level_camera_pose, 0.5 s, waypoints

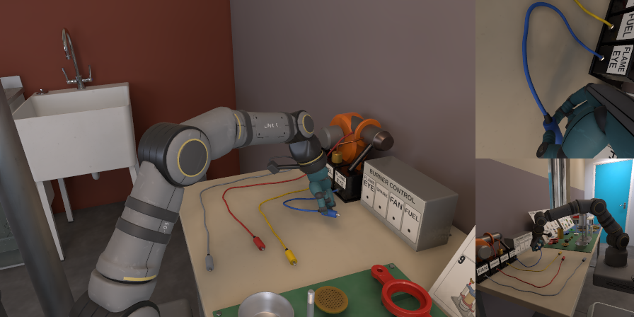R 179 462 675, 17 75 -64, 47 50 72, 5, tips 14 26 90, 15 49 92, 6 38 53. Base. Camera 509, -2 42 91, 100 6 0
R545616419517575436547550572005t500500500i500500500m500500500 B500500500

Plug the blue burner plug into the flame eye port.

R553617433542588479501523597000t501508497i502493495
